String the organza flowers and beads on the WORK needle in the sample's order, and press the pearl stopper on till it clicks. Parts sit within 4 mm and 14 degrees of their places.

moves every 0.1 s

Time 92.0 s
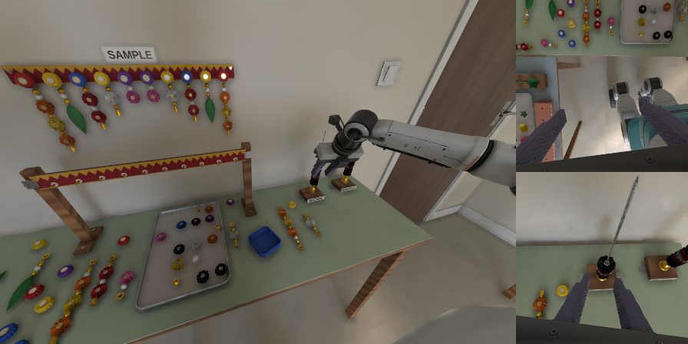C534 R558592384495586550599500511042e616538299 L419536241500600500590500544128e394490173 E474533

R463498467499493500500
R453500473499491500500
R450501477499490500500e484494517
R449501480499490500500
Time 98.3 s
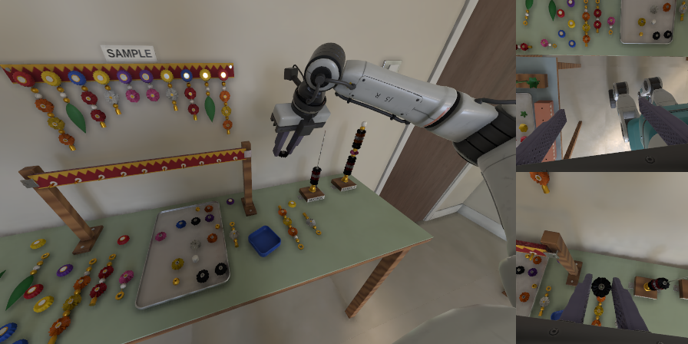C534 R518561372483587547595501532035e597525314 L419535241500600500590500544128e394489173 E474533

R544476522500509499500
R544476523501509500500
R544477524501509500500
R544480526500508499500
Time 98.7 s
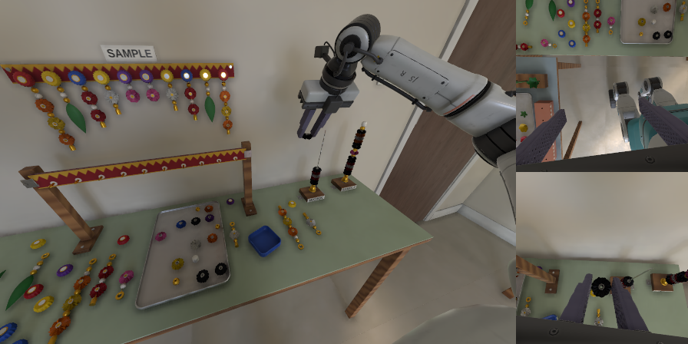C534 R540549383491587549598501517035e601524311 L419535241500600500590500544128e394489173 E474533

R541485529500506499500
R538490531501504500500
R528495526501503500500
R517499517
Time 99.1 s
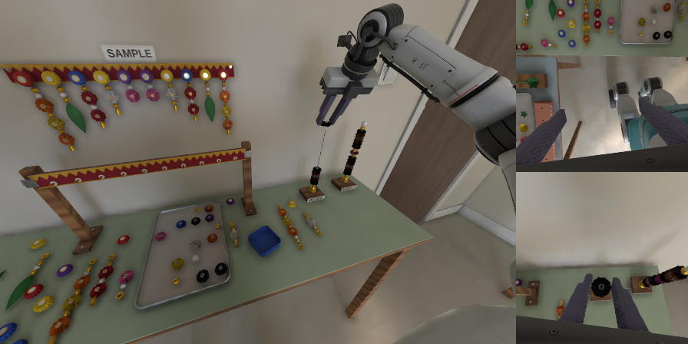C534 R556545396494587549599501511035e600523311 L419535241500600500590500544128e394489173 E474533

R507500509
hold
hold
hold
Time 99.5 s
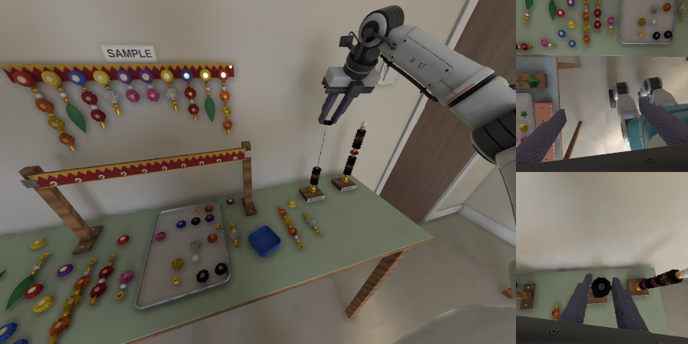C534 R558545398495587550599500510035e600523311 L419535241500600500590500544128e394489173 E474533

R500506500
R500512500
R500514500
R499514500
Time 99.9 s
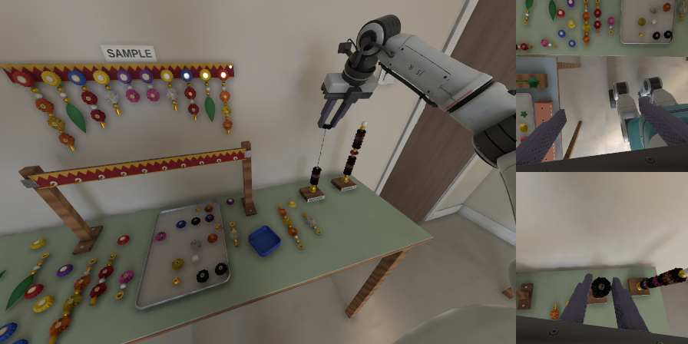C534 R558549398495587550599500510035e601525311 L419535241500600500590500544128e394489173 E474533

R499518500e506503496
R500524500
R501534499
R501544499
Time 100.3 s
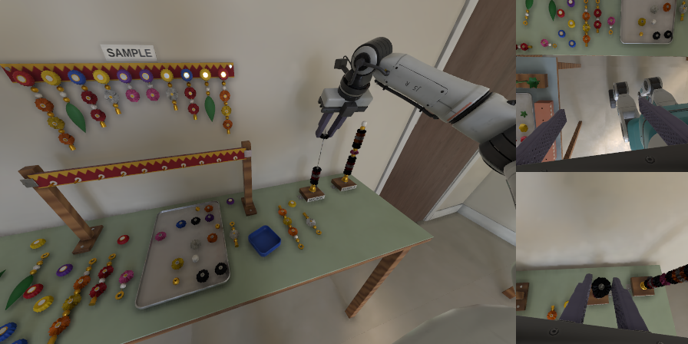C534 R558560398495587550599500510035e604528309 L419535241500600500590500544128e394489173 E474533

R500549500
R500548500
R500541500
R500534500
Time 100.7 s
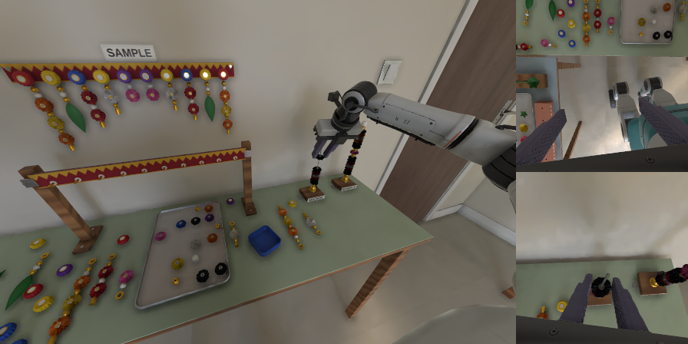C534 R558578398495587550599500510035e608535307 L419535241500600500590500544128e394489173 E474533

R500525500
R500517500500500500507
R500509500
hold
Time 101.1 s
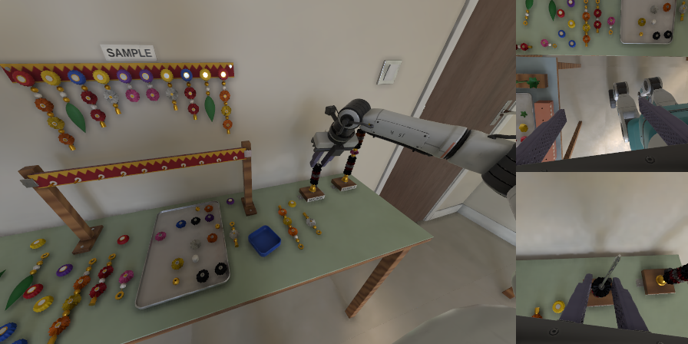C534 R558588398495587550599500510035e609537306 L419535241500600500590500544128e394489173 E474533

hold
hold
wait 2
R499500500
hold
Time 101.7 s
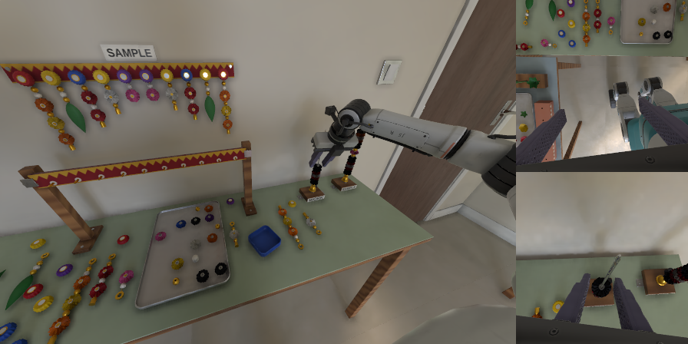C534 R558588398495587550599500510042e609537306 L419535241500600500590500544128e394489173 E474533

hold
hold
R501500492
R502499482500500500482
R502498469
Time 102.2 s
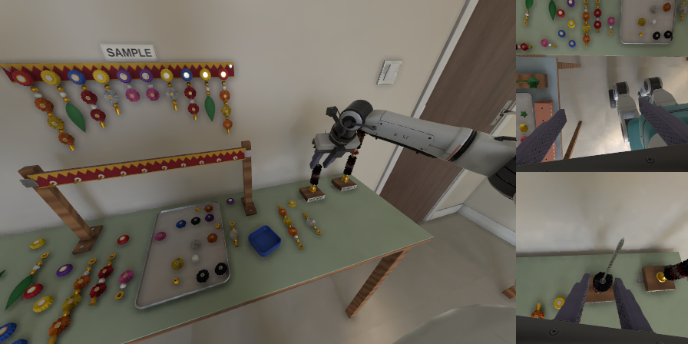C534 R558588394495587550599500510042e611537304 L419535241500600500590500544128e394489173 E474533

R498498459500499500500
R485499458500496500500
R471500461499494500500
R462501466499494500500
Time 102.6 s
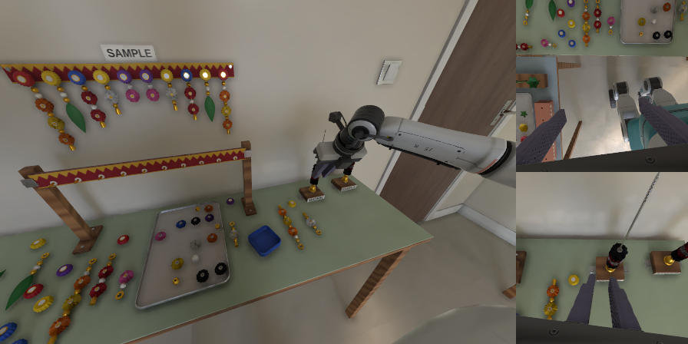C534 R554588379493586550599500514024e617538298 L419535241500600500590500544128e394489174 E474533

R457502469499493500500e491495510
R456504471499492500500e487493514
R455504473499492500500
R455505473500492500500
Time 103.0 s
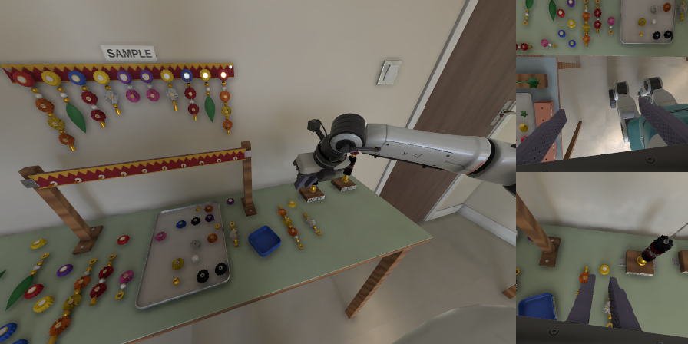C534 R535589365488586549597500524024e611536304 L419535241500600500590500544128e394489173 E474533

R455505472500492500500
R456506473499492501500
R456508473499492501500
R456508473500492500500
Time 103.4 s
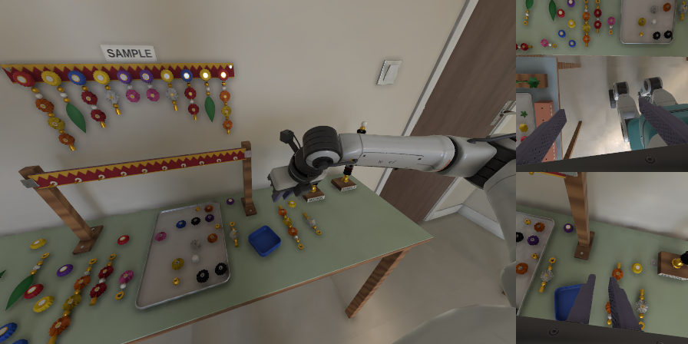C534 R513592351481587546593500537024e601536312 L419535241500600500590500544128e394489173 E474533

R456509473500492500500e465498521
R457510473500493500500e465496519
R457511473500493501500
R457512473499492500500
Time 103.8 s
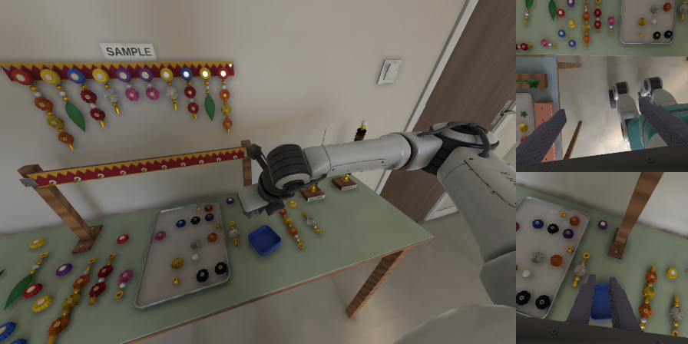C534 R494596339477586544588500547024e584534321 L419534241500600500590500544128e394489173 E474533

R457512474499492500500
R457514474500492501500
R458515473500493501500
R458515473500493500500
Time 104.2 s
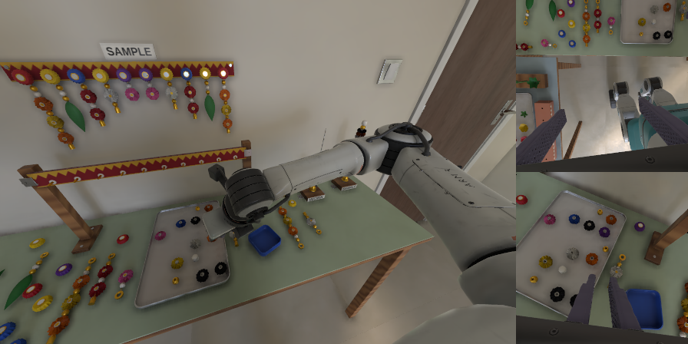C534 R475602327472587541582500557024e564537326 L419534241500600500590500544128e394489173 E474533

R458516474500492500500
R458516474500492501500
R459517474500493501500
R460517475500493501500
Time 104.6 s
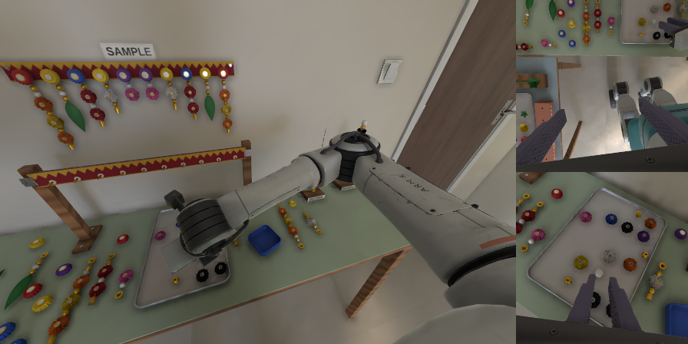C534 R458608316468587538576500565024e543541326 L419534241500600500590500544128e394489173 E474533

R462516477500493500500
R472512482500495500500
R483507489500497501500
R492503495
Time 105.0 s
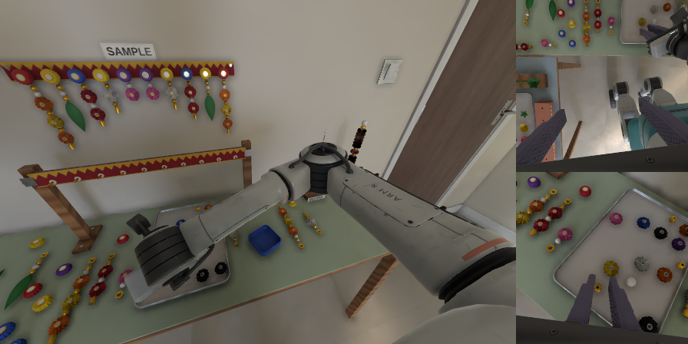C534 R444615307465587535570499571024e531545322 L419534241500600500590500544128e394489173 E474533

hold
hold
hold
hold
R500509500
